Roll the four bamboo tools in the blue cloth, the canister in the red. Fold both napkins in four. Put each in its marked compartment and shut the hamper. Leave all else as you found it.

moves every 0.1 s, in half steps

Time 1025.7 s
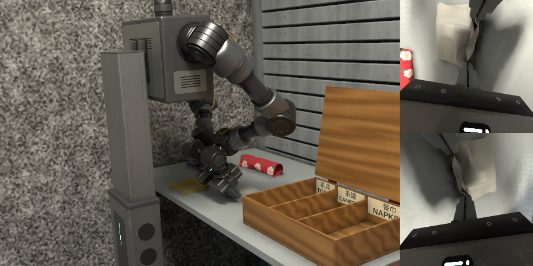C512 R529658676542583537574445540002e564575636 L516658698553583516426555460002e500576753

Le498492516
hold
R499500498 Le496496515
hold
hold
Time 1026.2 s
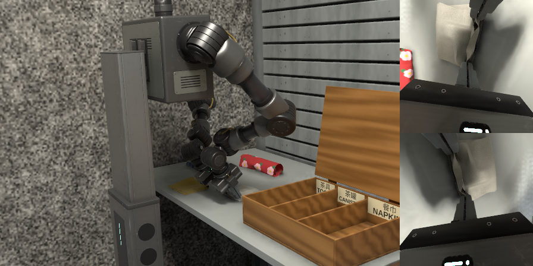C512 R528658676542583537574445540002e564575635 L516658698553583516426554460002e499575756

hold
Le494500507
Re508496494
Re513496485
Re514496483
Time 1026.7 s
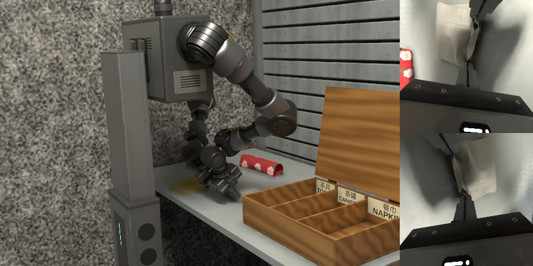C512 R528658676542583536574445540002e565575633 L516658698553583515426555460002e499575756

Re514496487
Re513494490
hold
Re508496494
hold
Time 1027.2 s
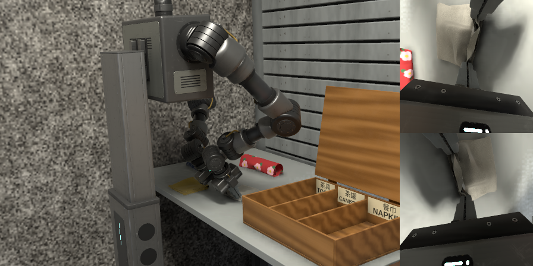C512 R528658676542583537574445540002e567574630 L516658698553583515426555460002e499575756

R501500497500500500520e505500491 L500500500500500500520
Re504498498 L499498498
R497498499 L497496499
R493496499 L494496496
R489494496 L491496495
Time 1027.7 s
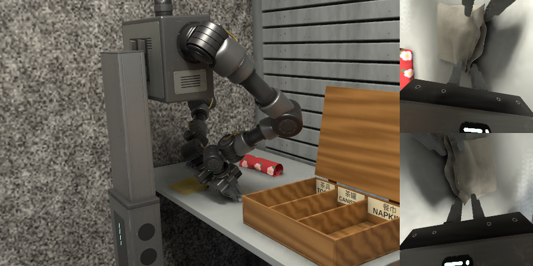C512 R528657675542583537574445540022e567574629 L515658698553583515426555460022e499575756

R489494494499500503500 L489494494499500503500
R489492494498500505500 L489490496498500505500
R491488495496500506500 L490488498496500506500
R493482499495500509500 L491484500495500509500
R495476504493500514500 L495476504492500512500
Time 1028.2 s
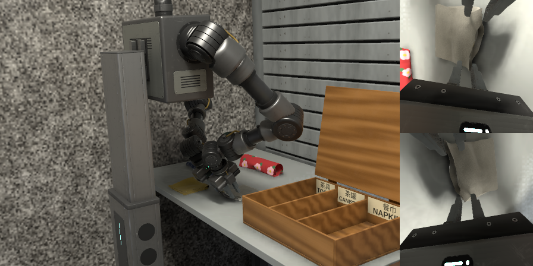C512 R526655674539585535575449541022e567577621 L513655697550585514424551459022e493577760

R499472512491500515500 L501472506491500515500
R507474515493500514500 L504476509491500515500
R512478517494500511500 L507480510490500513500
R516480517494500511500 L511480510491500510500
R520484515491502510500 L514482518493500510500
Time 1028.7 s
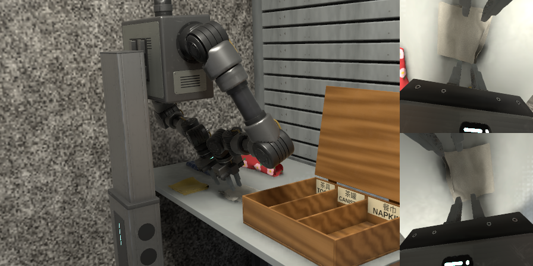C512 R527649678526592528582463545022e546593594 L514649699537593506418536455022e456590763

R524488514491502510500 L514484522495500509500
R525490517493500510500 L513486525495500509500
R524492520493500510500e406524524 L515486524495500509500e418534375
R526492524493502510500e421518544 L516488526494500511500e445526362
R536494532490502511500e427514576 L523488538493498514500e485518343
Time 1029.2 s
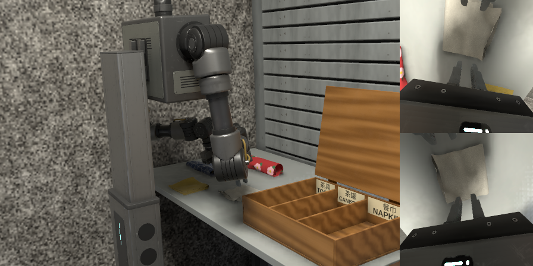C512 R534647682517596520585475546022e514602595 L517646706528596501415525454022e429601731

R549498542487502515500e445506603 L528490549492498517500e526510346
R552502547485502515500 L527494551491498519500
R544502544487500515500 L525496546492500517500
R527500532491500510500 L517498528494500511500
R508498514497500503500
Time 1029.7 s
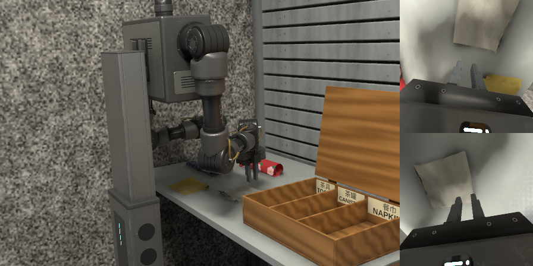C512 R545647691504599509587492548022e507602619 L522645718514599493412509453022e440602703

R499498503
L498496496
hold
R502500504502500499503 L504500505501500497508
R501502506504500498500 L505502511503500492500
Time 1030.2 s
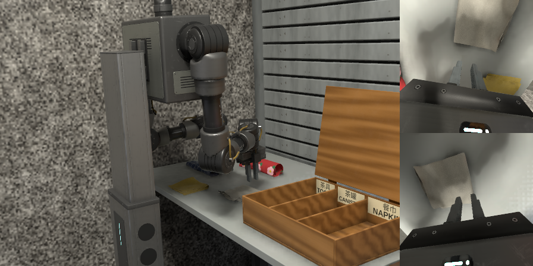C512 R545647691505599510587491548022e508602619 L522644718514599494412509453022e440602704

R500504509507500497500 L504500520505500487500
R501504513512498492500 L505498526507500482500
R502504514514498492500 L508498533510500478500
R501504517515498493500 L509500535509502476500
R501506517515498493500 L509500535510502478500
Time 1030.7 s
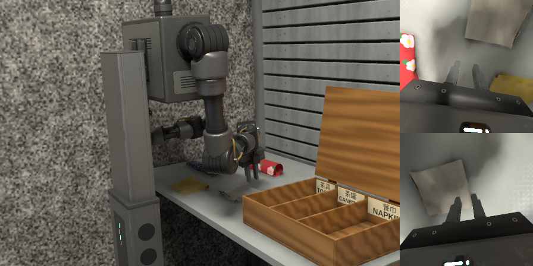C512 R545648695510598519586482547025e511602614 L524645725530595500415527454030e433602709

R502504514513500494500 L508500532508500479500
R500504511511500495500 L507498525507500482500
R500502509507500497500 L504498518505500487500
R500502504505498498500 L502498510503500492500
hold
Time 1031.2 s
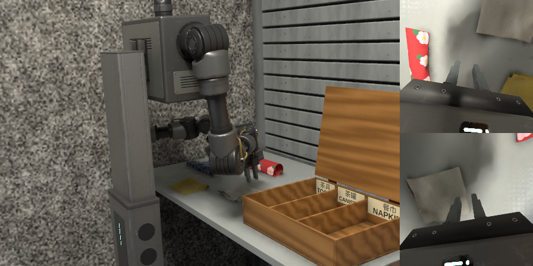C512 R545649697514595527585474546025e515602609 L525644731542591506419540456030e426601719

L500500500
hold
hold
hold
Re519498504
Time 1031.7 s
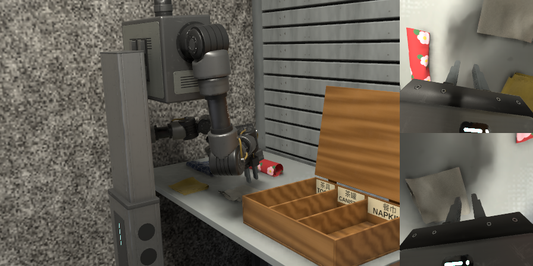C512 R545649697514595528585474546025e515602609 L525644731543590506420541456030e425601719

Re536496506
Re541492508
Re540490511
Re542490512
Re548488514
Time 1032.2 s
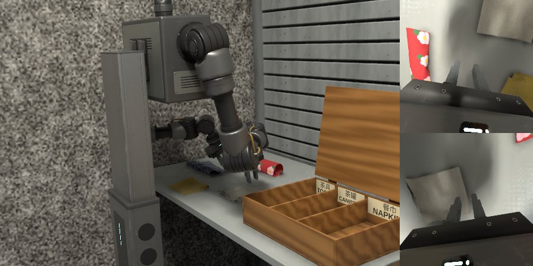C512 R545649697514595528585473546025e526600610 L525644731543590506420541456030e425601719

R499500503e555484515
R501500502e564478515
Re570472515
Re575466515
Re578462518
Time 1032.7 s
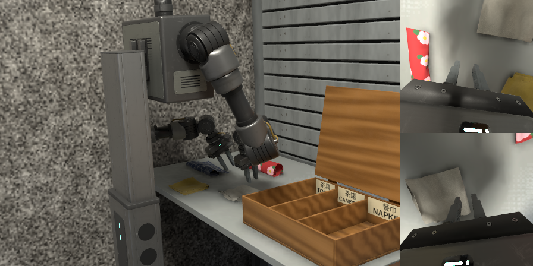C512 R545649698515595528585473546025e543594614 L525644731543590506420541456030e425601719

Re580456521
Re579450526
R500500500e577444529
Re572438534
Re567434538
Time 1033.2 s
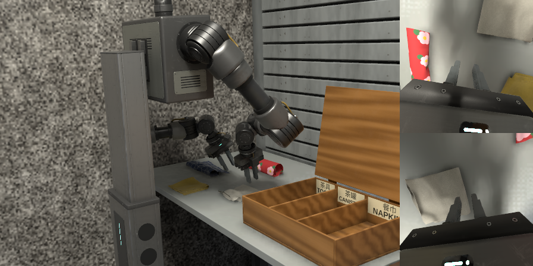C512 R545649698515595528585473546025e563581620 L525644731543590506420541456030e425601719

Re561432543
Re555428550
Re547426556
Re538424560
Re530426561
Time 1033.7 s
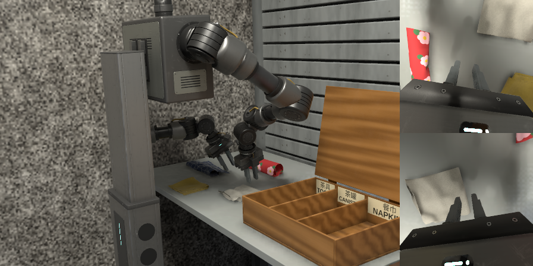C512 R545649698514595528585474546025e576563633 L525644731543590506420541456030e425601719

Re518446545
R501500497
R499500498
hold
hold
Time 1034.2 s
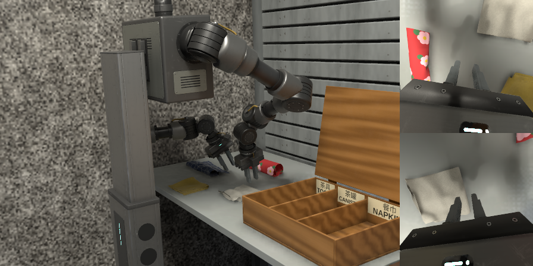C512 R545649697514595528585474546025e578556639 L525644731543590506420541456030e425601719

R500502500495500502500
R499504503492500506500
R500506504488502508500
R497508503484500509500
R497508503483500510500 L500500500
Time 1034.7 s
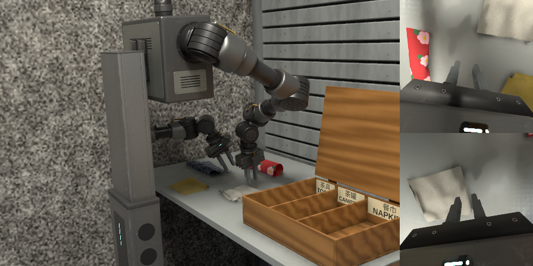C512 R545651698508598518586484548025e577556642 L525644731543590506420541456030e425601719

R500506504483502512500
R500506504483502512500
R499508503483500512500
R497508503485500511500
R499508503484500509500
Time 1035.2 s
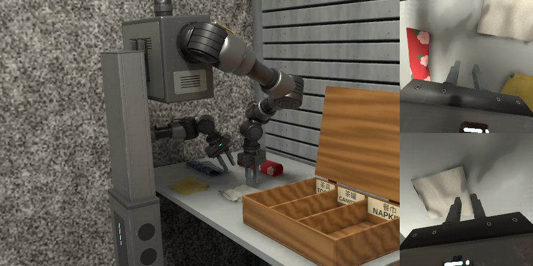C512 R545653699499600506588498548025e573555649 L525644731543590506420541456030e425601719

R499514503484500509500
R499520503488500508500
R498522501
R500518500
R500512500
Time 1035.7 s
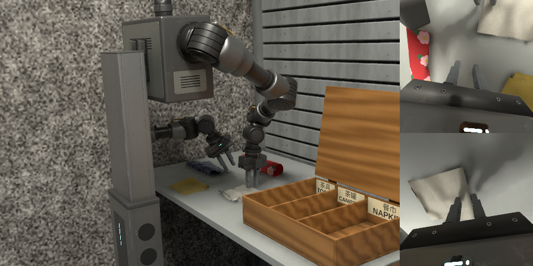C512 R545657699494600497587507548025e569557653 L525644731543590506420541456030e425601719

R500504500
hold
hold
hold
R502504499
R503506501
